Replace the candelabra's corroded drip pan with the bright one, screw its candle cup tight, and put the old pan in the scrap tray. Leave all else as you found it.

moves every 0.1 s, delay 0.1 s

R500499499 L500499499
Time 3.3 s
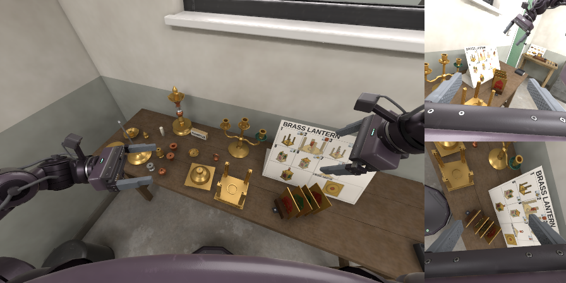C550 R576578309490590542555470578110e604500207 L459584306598507518519483403110e374575215

R500497499 L500497499
R501491499e500491500 L500491499e500491500
R501482498e500483500 L501482498e500482500
R500476498e500478500 L501476498e500479500
R500475498e499478500 L500474498e500480500
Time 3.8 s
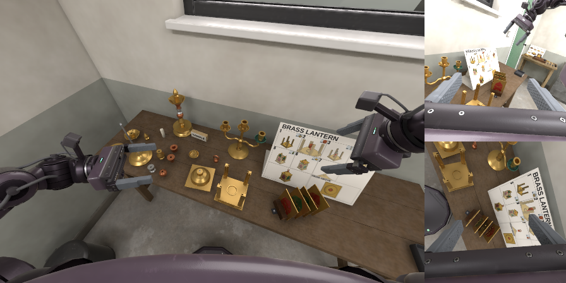C550 R576577309490590542555470578110e603501207 L459584306598507518519483403110e374576214

R500477499e500479500 L500476499e500480501
R500480499e501480501 L500480499e500480501
R500480499e501480501 L500481499e500479501
R501482499e501479502 L500481499e499478501
R501487499e502481503 L500487499e499479501
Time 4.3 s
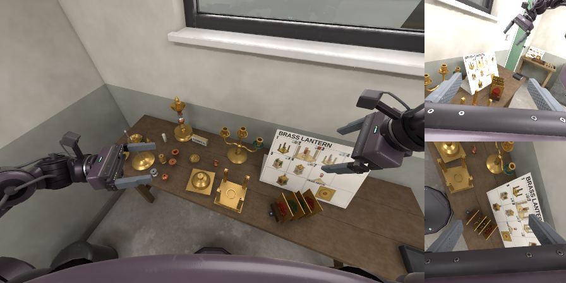C550 R576577309490590542555470578110e603501207 L459583306598507518519483403110e374576214

L501495499
hold
hold
hold
hold
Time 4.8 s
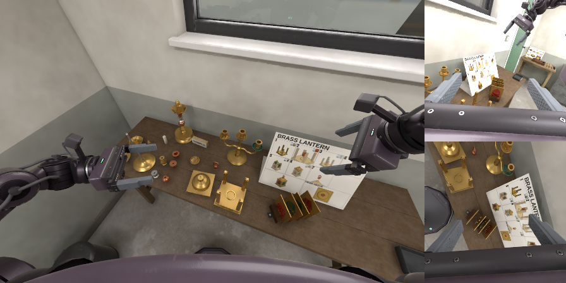C550 R576578309490590542555470578110e604500207 L459584306598507518519483403110e374575215

L500499498 B501500498
B507499489
B516498475
B526496459
B535495446
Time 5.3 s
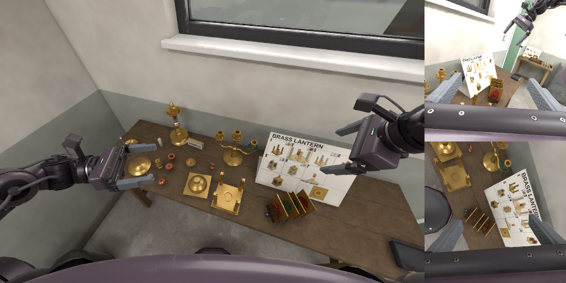C549 R576578310490590543555469577110e604500210 L459584307598507519519483403110e374575214

B541494437
B543493433
B543493432
B541493435
B537494442
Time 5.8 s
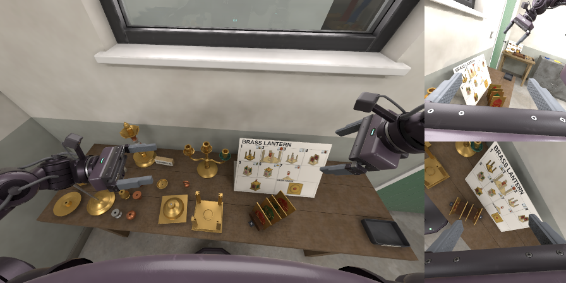C550 R576578309490590542555470578110e604500207 L459585306598507518519482403110e374575208

B530495452
B521497466
B511498482
hold
hold
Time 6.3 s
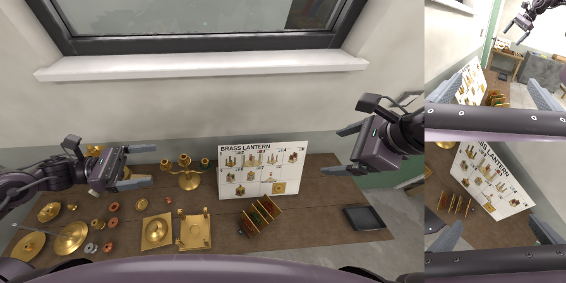C550 R576578308490590542555470578110e603500204 L459584305598507518519482403110e374575212

hold
hold
hold
hold
hold
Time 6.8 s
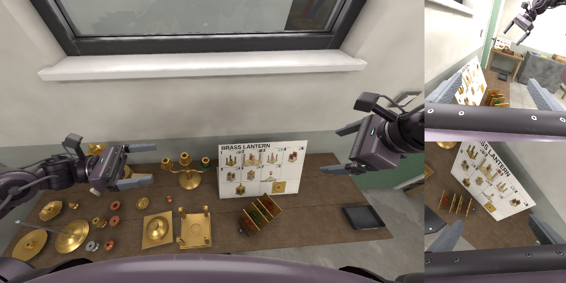C550 R576578310490590542555470578110e604500208 L459584306598507518519483403110e374575215

hold
hold
hold
Le501505502
Le505514502
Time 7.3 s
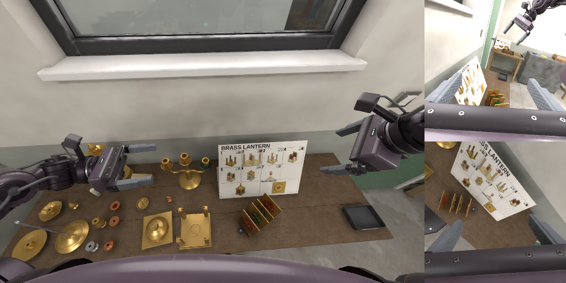C549 R576578309490590542555470578110e604500207 L459584306598507518519483403110e374575215

Le509521502
Le511524503
Le511524504
Le512524505
L501500499500500501460e511521508
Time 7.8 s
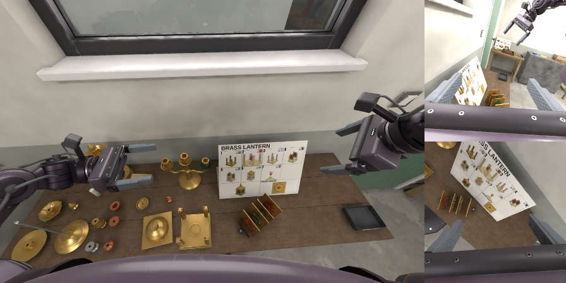C550 R576578309490590542555470578110e604500207 L459584306598507519519483403110e379585215

L504505503501502504460e501508513
L507510506501503508460
L509513509501504511500
L511515511502504512460
L513518512503505514460
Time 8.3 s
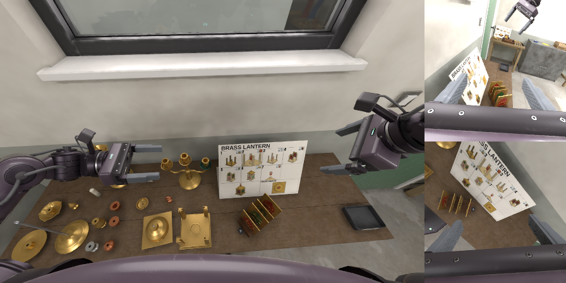C550 R576578309490590542555470578110e604500207 L462589310597519514516487402084e377587224

L514519513503506516469
L512518512502505515500
L509516511502503512500e494481531
L508514510502503511500e503502530
L509515510502504512500e509512534
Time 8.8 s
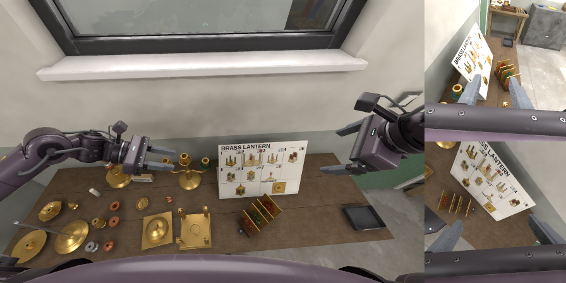C550 R576578309490590542555470578110e604500207 L468599316590543506510494401046e370572242

L510516510502505513500
L512517512502505515500
L513518513503505516500
L513519514503506517500e520503545
L512519514503506517500e519492545
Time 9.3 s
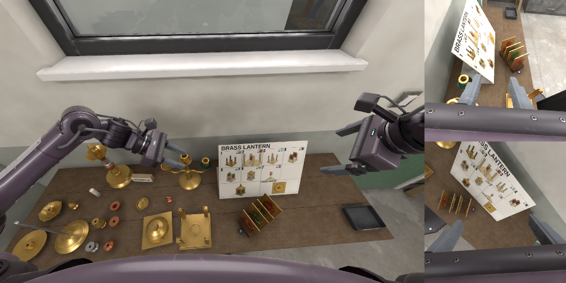C550 R576578309490590542555470578110e604500207 L475609324576565501501500400046e378580263

L511519515503506517500e520487543
L511519515503506517500e523486541
L511519515503506517500e525484539
L511519515503506516500e527482537
L511518515503505516500e530478536
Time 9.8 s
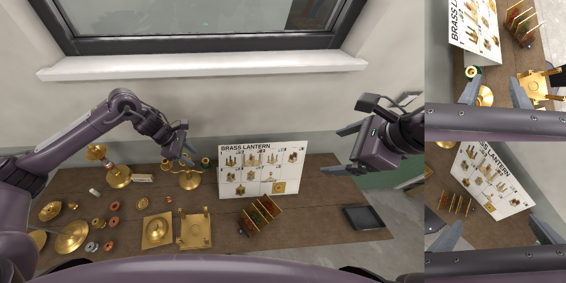C550 R576578309490590542555470578110e603500206 L481621332552586497488503401046e389573286

L511518515503505517500e533476534
L511518515503506517500e537475532
L510518515503506517500e542475530
L509516515502505515500e542475525
L508514513502505513500e541478520
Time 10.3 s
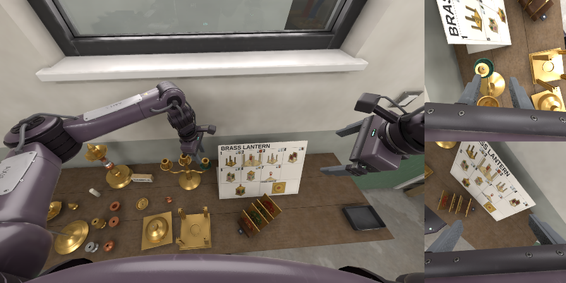C550 R576578309490590542555470578110e603500206 L487631341522598497476503403046e408561303

L507512511503504512500e539483515
L505509509503503510500e534486511
L504507507502503508500e529489507
L503506505501502506500e525492506
L502504503501501504500e518495504
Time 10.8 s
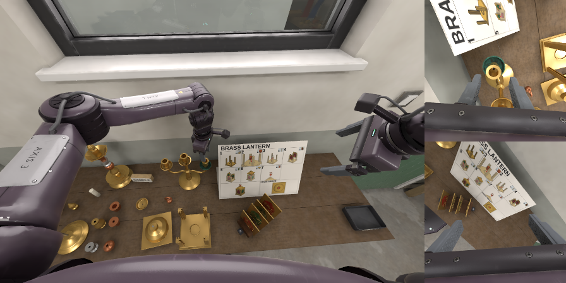C550 R576578309490590542555470578110e603500206 L491637347502600500469500405046e427551310

hold
hold
hold
hold
hold
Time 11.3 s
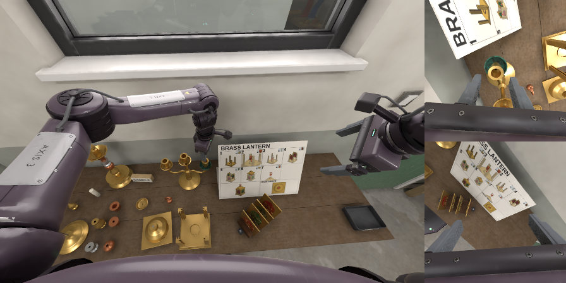C550 R576578309490590542555470578110e603500206 L491638348500600500469500405046e431550311

L498499497
hold
hold
L498500499
L497508499e503499501
